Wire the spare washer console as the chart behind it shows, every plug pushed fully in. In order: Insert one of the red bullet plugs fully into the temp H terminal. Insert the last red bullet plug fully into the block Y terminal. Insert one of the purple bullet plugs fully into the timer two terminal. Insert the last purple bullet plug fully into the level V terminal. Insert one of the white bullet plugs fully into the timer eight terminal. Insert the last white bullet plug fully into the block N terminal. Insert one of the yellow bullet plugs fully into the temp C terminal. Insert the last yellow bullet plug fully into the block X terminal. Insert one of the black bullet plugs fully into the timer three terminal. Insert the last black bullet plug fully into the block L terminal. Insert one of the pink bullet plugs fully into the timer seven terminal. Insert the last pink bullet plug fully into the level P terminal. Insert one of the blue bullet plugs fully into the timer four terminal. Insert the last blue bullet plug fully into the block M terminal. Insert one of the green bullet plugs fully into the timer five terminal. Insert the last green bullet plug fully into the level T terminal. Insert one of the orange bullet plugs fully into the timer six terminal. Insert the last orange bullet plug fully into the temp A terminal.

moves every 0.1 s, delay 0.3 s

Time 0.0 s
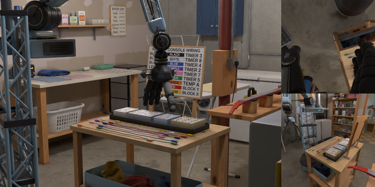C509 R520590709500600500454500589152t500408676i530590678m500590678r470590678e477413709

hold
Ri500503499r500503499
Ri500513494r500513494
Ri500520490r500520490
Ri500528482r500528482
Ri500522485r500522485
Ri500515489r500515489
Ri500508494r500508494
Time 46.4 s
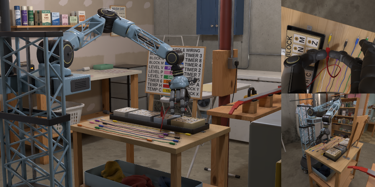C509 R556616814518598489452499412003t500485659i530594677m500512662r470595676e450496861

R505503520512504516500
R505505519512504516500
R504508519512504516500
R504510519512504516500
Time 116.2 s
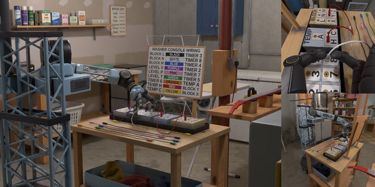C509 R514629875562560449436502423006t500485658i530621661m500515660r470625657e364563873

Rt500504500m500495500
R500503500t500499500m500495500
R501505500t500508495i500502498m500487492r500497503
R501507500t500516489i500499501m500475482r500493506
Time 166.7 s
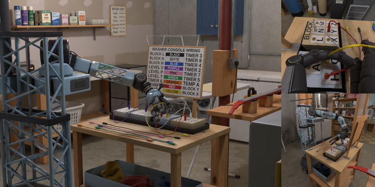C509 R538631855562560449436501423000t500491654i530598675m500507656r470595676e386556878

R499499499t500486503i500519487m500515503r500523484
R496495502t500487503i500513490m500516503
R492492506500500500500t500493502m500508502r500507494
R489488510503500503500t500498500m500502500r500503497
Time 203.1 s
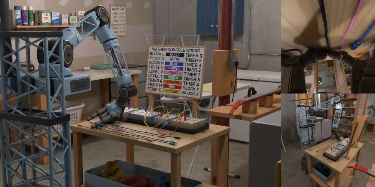C509 R443652879448576538430486430005t500484657i530624658m500512661r470619661e435493866

R500489500t500522486i500490508m500464471r500492505
R501480500i500490507r500492505
R501474499t500521486i500492505m500465472r500492505
R502474498t500518488i500493505m500469476r500492505
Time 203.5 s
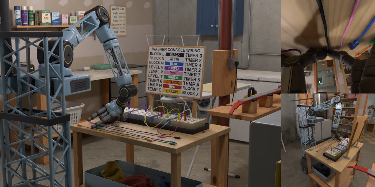C509 R443651878447576537430485430004t500484657i530620662m500512661r470610668e435493865

R501479499t500515491i500492505m500473481r500491504
R501488499t500511493i500492505m500478485r500493503
R500495500t500511494i500498501m500480487r500497501
Ri500505497r500497501
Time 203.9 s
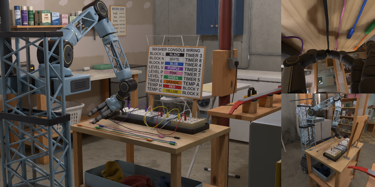C509 R443642878448576538429486431004t500485658i530608670m500512662r470601674e433484862

hold
Ri500508495r500499500
R502497500
R505491501
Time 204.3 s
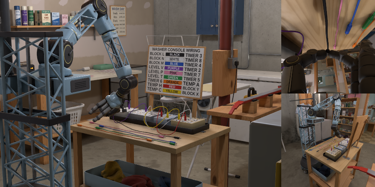C509 R443639878448576538429486430004t500485658i530600675m500512662r470594677e432481861

R508481502499500498500
R511473503496499495500e478474493
R513466504492498491500
R515462505488497487500t500512492m500478485r500501500
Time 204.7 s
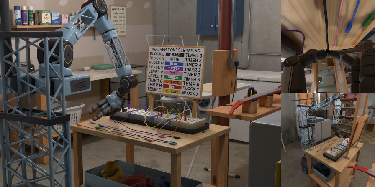C509 R444638878447576538429486430004t500485658i530604673m500512662r470593677e432480860

R517461506487497485500t500514491m500475483
R519462507487497484500t500516489m500472479
R523467507486497484500t500518487m500469476
R528471509486497483500t500520486m500466473
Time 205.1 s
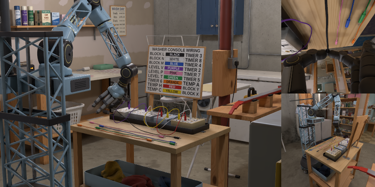C509 R449626879455584530430487430004t500485658i530604673m500512662r470594677e421468857

R532476510486497483500t500522484m500464470
R535481511486497483500
R538488511486497483500m500464469
R539494511486497483500
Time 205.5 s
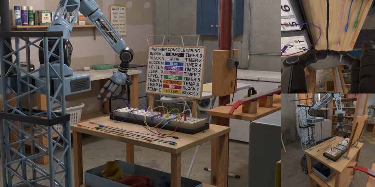C509 R459612881474596512430489430004t500485658i530604673m500512662r470594677e403460853

R539498511486497483500
R539500511486497483500
R540501511487497483500
R540502511487497483500
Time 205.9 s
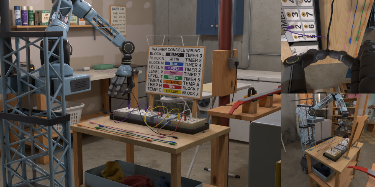C509 R474607885495600493431491428003t500485658i530604673m500512662r470594677e391467859

R541502510486497483500
R540504511486497483500
R539508511486496483500
R537513510487496483500
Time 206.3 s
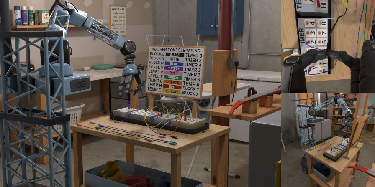C509 R488606888514596477432493427003t500485658i530604673m500512662r470594677e384485868

R533520508487497483500
R526527507488497484500e499565511
R519533505488497485500
R511533503490497487500
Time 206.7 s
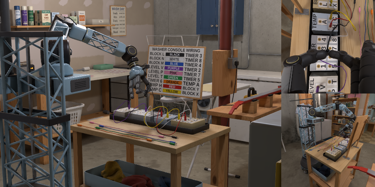C509 R506609892538583459434493425003t500485658i530604673m500512662r470594677e382508876

R505530501492498490500
R502521500m500465471
R502512499499499498500t500519487i500502499m500469476r500497501e497520499
Rt500516489i500499500m500473480r500494502
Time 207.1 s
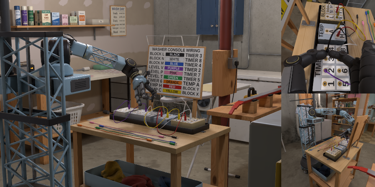C509 R514620894554566448435494424003t500485658i530604673m500512662r470594677e381534879

Rt500513492m500478485
Rt500511493i500501499m500480487r500498501
Ri500498501r500502499
R500500500
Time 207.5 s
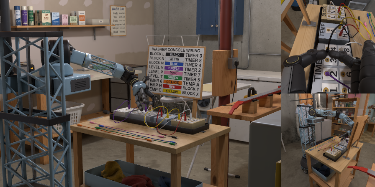C509 R515625894558562446436494424003t500485658i530605673m500512662r470593677e380544879

Rr500503498
R499502501
R495505504499500499500e494517498
R492509506e490527496
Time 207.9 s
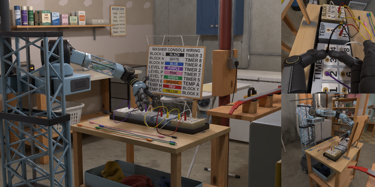C509 R515626894558562447436494424003t500485658i530602673m500511662r470591678e380543879

R493510505t500512492m500479486r500502500e491525496
R498508501500500499500t500511493m500481487e495517497
R501507498e498514498
R501505499e499512498
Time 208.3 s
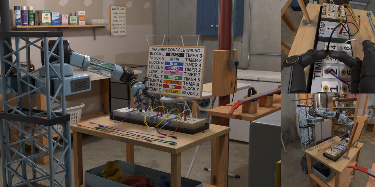C509 R513628895558561446436494424003t500485658i530601674m500511662r470593676e378549878

R500504500e500508499
R500504500e500505499
R500504500
R500503500t500512492m500479486
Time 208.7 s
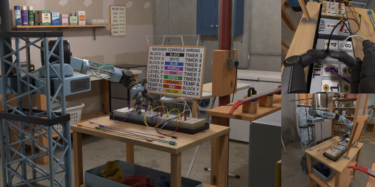C509 R513630896559561446435495424004t500485658i530601674m500511662r470595676e376555878

R500504499500500501500t500514490m500476483
R500504499499500501500t500517489m500472480
R500505500499500501500t500519487m500469477
R500507500t500521485m500467473
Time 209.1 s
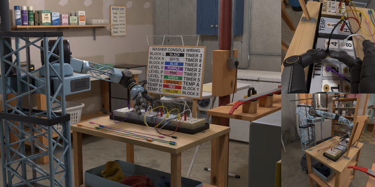C509 R513632896559560446436495424004t500485658i530601674m500511662r470595676e377557877

R500509499500500500500t500522483m500464470
R500510499500500500500
hold
Rt500522484m500464469
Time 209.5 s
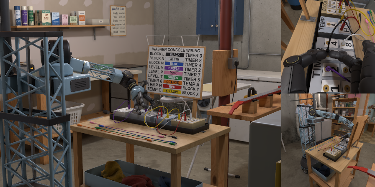C509 R513632896558560445436492424003t500485658i530601674m500512662r470595676e378557877

R499508499
hold
Rt500519487m500467474
R499506498t500508495m500485491
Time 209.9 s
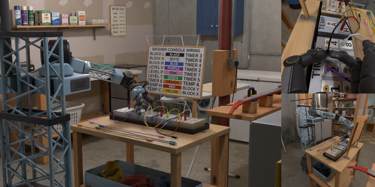C509 R513633896557560444436489424003t500485658i530601674m500512662r470595676e380557878

R499505498t500499500m500499500
R499503499m500501500
R499501499t500499500
R500496498t500499500m500502500
R501492497t500497500m500503500
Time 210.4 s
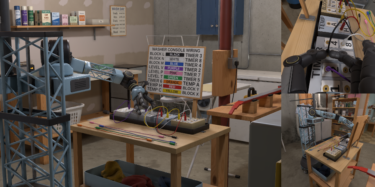C509 R513633896556560444436489424004t500484658i530601674m500511663r470594676e379557878

R503489495t500494500i500506497m500506499r500507497
R504489494t500502500i500524483m500495498r500531480
R503493495t500506500m500492498r500529481
Rt500506500m500493498
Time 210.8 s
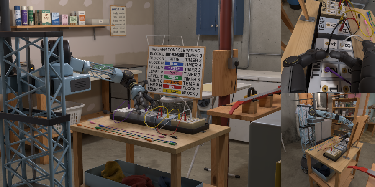C509 R513631895557561445436491424008t500483658i530601674m500514663r470595676e378556878

R500501499t500505500m500494499
Rt500499500m500494499
R500502500
Rt500507496i500498501m500488493r500498501
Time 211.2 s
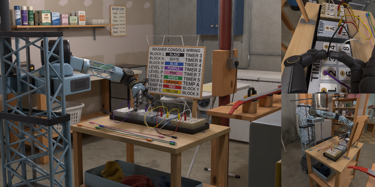C509 R514629893558561445436492424001t500485658i530624658m500510661r470623658e377554878

R500502500t500517490i500495504m500477483r500495504
R501503499t500524484i500493506m500468472r500493506
R501504498t500523484i500492506m500468472r500492506
R502506498t500520486i500492506m500471476r500492506
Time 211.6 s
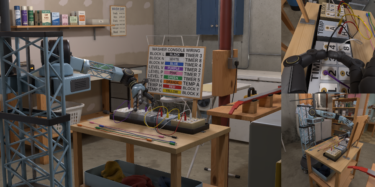C509 R514629894558560445436492424000t500485658i530623658m500507661r470623658e377555878

R502508498t500518489i500492506m500473480r500492506
R502510498t500515490i500492505m500476483r500492505
R502510498t500513492i500492505m500479486r500492505
R501509499t500511494i500493504m500482489
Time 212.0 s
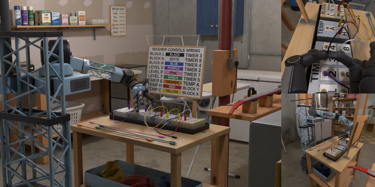C509 R514629893558560445436492424000t500488657i530614665m500505659r470614665e377555878

R501512499t500509495i500497502m500485491
R501513498t500507497i500501499m500489494r500501499
R501514498t500505498i500505497m500492497r500504497
Rt500503500i500507496m500495499r500507496
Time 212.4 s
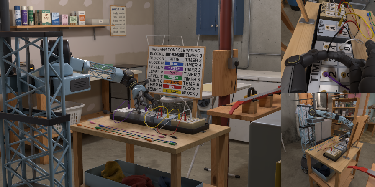C509 R515631893558561445436492424000t500488657i530606671m500506659r470606671e378556878

Ri500508495r500508495
Ri500506496r500507496
hold
Rt500504499i500503498m500493498r500502498
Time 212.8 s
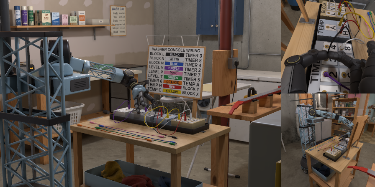C509 R515631893558561446436493424000t500487657i530611668m500507658r470611668e378556878

hold
R501510498t500505499i500501500m500491497
R500507498i500499501m500490497r500499500
R500505498t500505499m500491497r500500501
